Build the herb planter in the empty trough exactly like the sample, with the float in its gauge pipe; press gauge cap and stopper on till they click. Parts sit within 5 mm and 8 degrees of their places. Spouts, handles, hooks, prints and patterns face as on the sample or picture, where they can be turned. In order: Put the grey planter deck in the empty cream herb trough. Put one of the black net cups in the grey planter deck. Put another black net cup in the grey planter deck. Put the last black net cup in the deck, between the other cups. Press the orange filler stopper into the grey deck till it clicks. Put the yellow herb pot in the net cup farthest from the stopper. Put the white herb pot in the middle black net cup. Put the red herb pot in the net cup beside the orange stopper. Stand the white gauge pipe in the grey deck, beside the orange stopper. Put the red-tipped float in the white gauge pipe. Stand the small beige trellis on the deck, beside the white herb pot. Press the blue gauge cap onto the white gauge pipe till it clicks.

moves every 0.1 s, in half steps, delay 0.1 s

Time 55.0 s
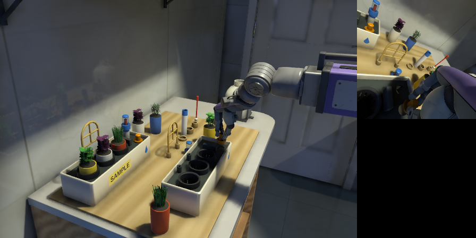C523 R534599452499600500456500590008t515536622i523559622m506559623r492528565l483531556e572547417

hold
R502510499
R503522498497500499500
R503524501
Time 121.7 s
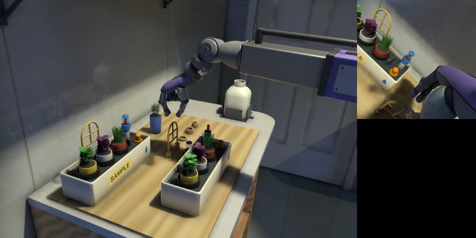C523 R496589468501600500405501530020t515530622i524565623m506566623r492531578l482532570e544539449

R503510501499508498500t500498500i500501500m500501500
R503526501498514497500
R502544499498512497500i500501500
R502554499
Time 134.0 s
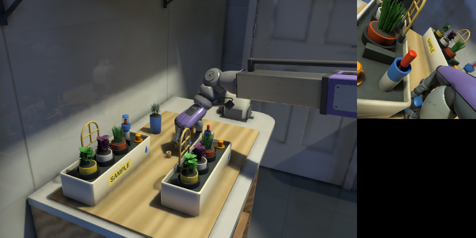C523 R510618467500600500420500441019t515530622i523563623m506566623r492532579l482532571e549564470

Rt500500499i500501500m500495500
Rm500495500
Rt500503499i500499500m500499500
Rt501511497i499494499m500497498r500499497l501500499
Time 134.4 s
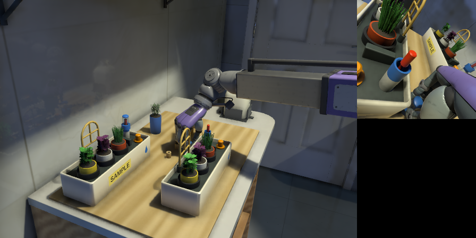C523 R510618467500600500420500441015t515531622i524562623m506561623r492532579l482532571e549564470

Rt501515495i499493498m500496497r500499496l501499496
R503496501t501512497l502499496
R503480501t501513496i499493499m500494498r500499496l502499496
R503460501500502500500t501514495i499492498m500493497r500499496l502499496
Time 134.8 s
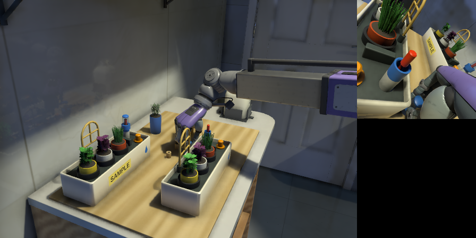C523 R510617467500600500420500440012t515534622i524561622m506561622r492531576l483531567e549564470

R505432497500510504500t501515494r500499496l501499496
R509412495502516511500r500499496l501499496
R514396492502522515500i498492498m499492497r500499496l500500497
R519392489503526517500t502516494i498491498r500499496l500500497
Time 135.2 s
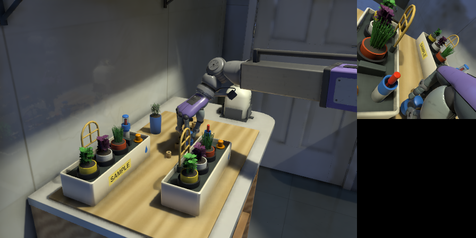C523 R510603467495600501415497447012t515534622i524560622m506561622r492530571l484530561e554550466

R529396482503528517500t502518493i498489497m499491496r500499496
R542404472503528517500t502520492m500490496r500499496l500500498
R558428460503526517500r500500496l500501498
R565458454504522514500r500500496
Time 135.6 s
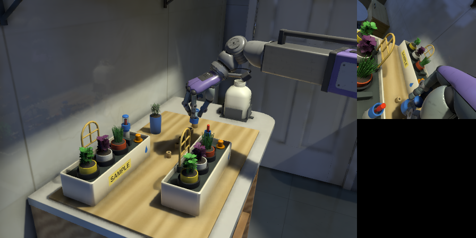C523 R516583463485599505408487463011t515534622i524560622m506560622r492528567l483530558e569537455

R551496465
R530518480501506502500
R510522494
R503510498500500500500
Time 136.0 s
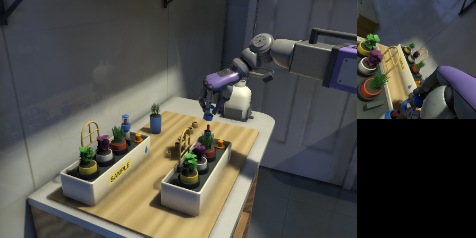C523 R524582457480598508406483471011t515534622i524560622m506560622r492528565l483531557e577538447

hold
R503498501
hold
R503508501
R503524501500500504500
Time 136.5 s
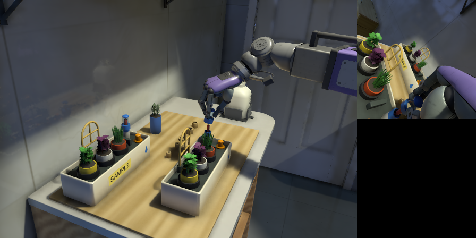C523 R525584457480598508406483471011t515534622i524560622m506560622r492528565l483531557e578539447

R503532501
R504530500
R504520500501500502500
R506512499
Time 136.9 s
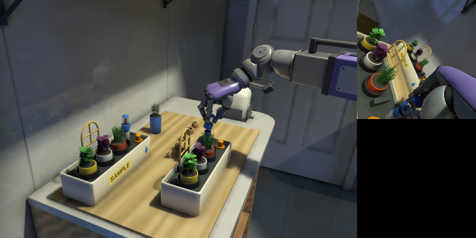C523 R525589457478597508406482471011t515534622i524560622m506560622r492528565l483531557e579544447

R504506500
R500506500
R497506502499500498500
R495504503499500494500
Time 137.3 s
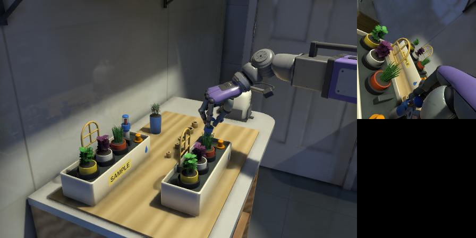C523 R525592457478597508406481471011t515534622i524560622m506560622r492528565l483531557e579546447

R493502504493500485500
R491500505488500472500
R493500504489500469500
hold
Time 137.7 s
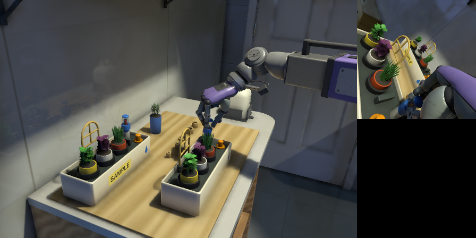C523 R524592457491600503405492471011t515534622i524560622m506560622r492528565l483531557e571543451

hold
hold
hold
R500506500499500498500
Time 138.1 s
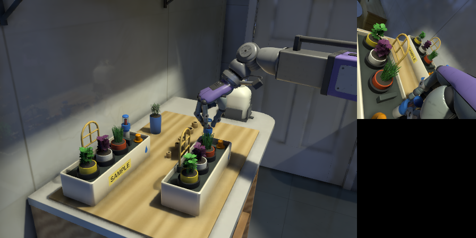C523 R524592457496600502404497471011t515534622i524560622m506560622r492528565l483531557e570543451

R500512500498500497500
R500516500
R502516499
R503518501
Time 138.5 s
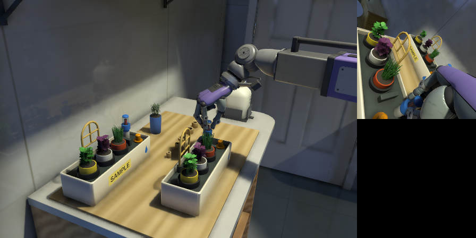C523 R523594457497600501404498472011t515534622i524560622m506560622r492528565l483531557e569544452

R503520501
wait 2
R501522502
R501524502
R501528502
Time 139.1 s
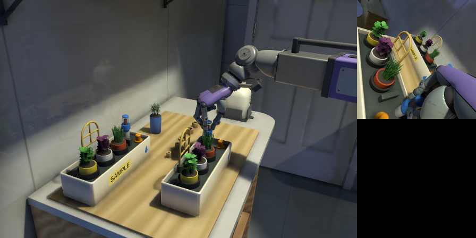C523 R524595457497600501404497472011t515534621i524560622m506560622r492528565l483531557e569545452

R501530502
hold
R501528502
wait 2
R501512502t501511497i499495499m500496499
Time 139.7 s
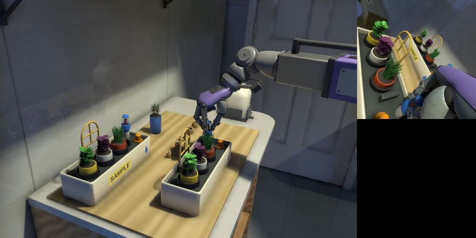C523 R524595457496600501404497472011t515534621i524559622m506560621r492528565l483531557e569545452

R501496502t500501500i500501500m500500501r499500500
R501494502t500499500m500501500r500500501
Rr501500500
Rt500500499i500501500m500501499r500500499
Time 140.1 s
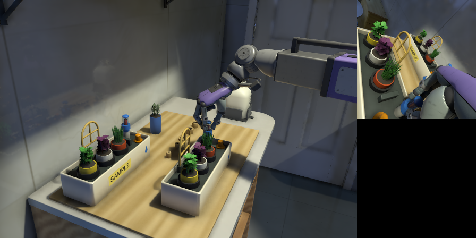C523 R523594457497600501404498471015t515532622i524561623m506562622r492528565l483531557e569544452

Rt500500499r500500499
Rt500496500i500505501m500505500r499500500
Rt500492500i500514500m500509500r500500504l500500502
Rt500494501i500509500m500508501r499502509l499500509
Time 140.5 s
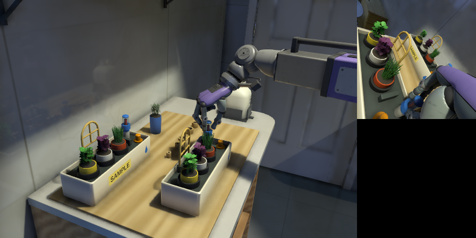C523 R523594457497600501404498471020t515530621i524564623m506565622r492528565l483531557e569544452

R502496499i500504500m500504501l499500506
R502480499i500498499m500500501r499502508l500501509
R502460499l500502507
R503430501500508500500r500501503
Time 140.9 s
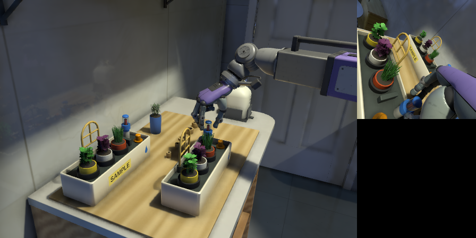C523 R523592457497600501404498471031t514525622i524570623m506570623r491530576l482531566e569543451

R504410500499516498500
R508396498499530498500
R513396494499542498500l500500501
R529404487499548498500
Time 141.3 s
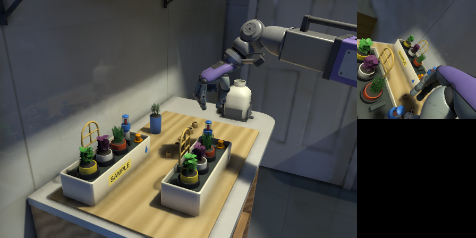C523 R524574457499600501401499486030t515525622i524570623m506570623r491531578l482533570e570530449

R542422481499546498500l500500501
R544462483499534498500
R534502487500520500500
R519516493500508500500
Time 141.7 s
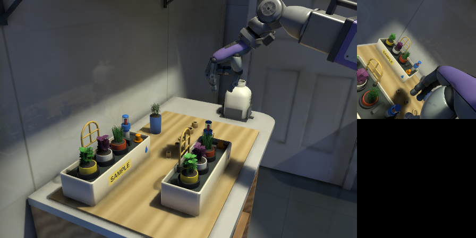C523 R531562454500600500401500513030t515525622i524570623m506570623r491531578l482532570e578517439

hold
hold
hold
hold
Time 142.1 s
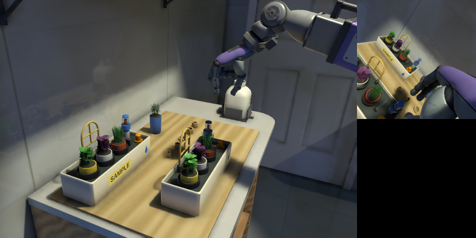C523 R533564453500600500401500515030t515525622i524570623m506570623r491531578l482532570e580519437

hold
hold
hold
hold
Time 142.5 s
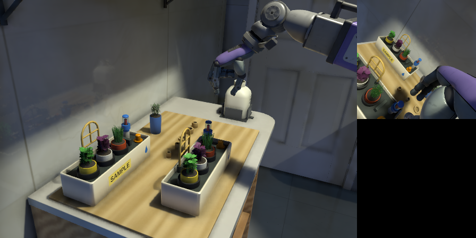C523 R533564453500600500401500515030t515525622i524570623m506570623r491531578l482532570e580519437

hold
hold
hold
hold
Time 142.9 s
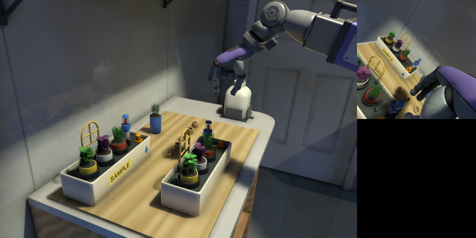C523 R533564453500600500401500515030t515525622i524570623m506570623r491531578l482532570e580519437

done
